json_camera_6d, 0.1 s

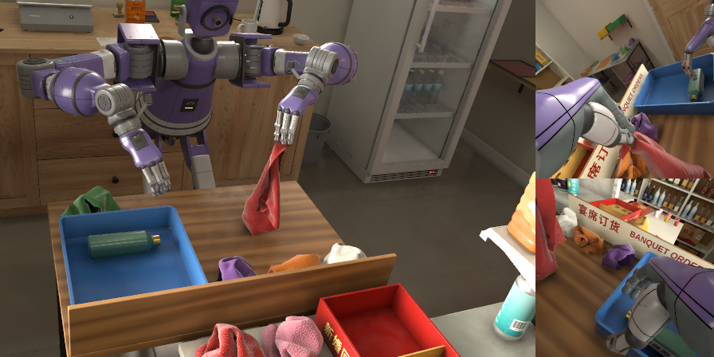R -277 2 1390, 9 75 66, 57 50 -65, 66, tips 15 6 124, 21 87 126, 4 87 125, -12 88 122. L 33 -102 1379, -26 91 33, 41 -20 89, 0, tips 13 -41 125, 21 -51 126, 3 -48 126, -12 -47 121. Base. Camera 927, 16 -84 -52
{"right": {"position": [-0.277, 0.002, 1.390], "rotation": [0.814, -0.436, 0.383, 0.574, 0.505, -0.645], "gripper": 0.066, "thumb": [0.015, 0.006, 0.124], "index": [0.021, 0.087, 0.126], "middle": [0.004, 0.087, 0.125], "ring": [-0.012, 0.088, 0.122]}, "left": {"position": [0.033, -0.102, 1.379], "rotation": [-0.876, -0.363, 0.318, 0.407, -0.203, 0.891], "gripper": 0.000, "thumb": [0.013, -0.041, 0.125], "index": [0.021, -0.051, 0.126], "middle": [0.003, -0.048, 0.126], "ring": [-0.012, -0.047, 0.121]}, "base": [0.000, 0.000, 0.000]}

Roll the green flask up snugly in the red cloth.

{"right": {"position": [-0.264, -0.008, 1.409], "rotation": [0.794, -0.480, 0.374, 0.597, 0.499, -0.627], "gripper": 0.067, "thumb": [0.015, 0.006, 0.124], "index": [0.021, 0.087, 0.126], "middle": [0.004, 0.087, 0.125], "ring": [-0.012, 0.088, 0.122]}, "left": {"position": [0.031, -0.120, 1.371], "rotation": [-0.876, -0.360, 0.320, 0.401, -0.178, 0.899], "gripper": 0.000, "thumb": [0.017, -0.059, 0.119], "index": [0.020, -0.041, 0.122], "middle": [0.004, -0.043, 0.123], "ring": [-0.012, -0.047, 0.121]}, "base": [0.000, 0.000, 0.000]}
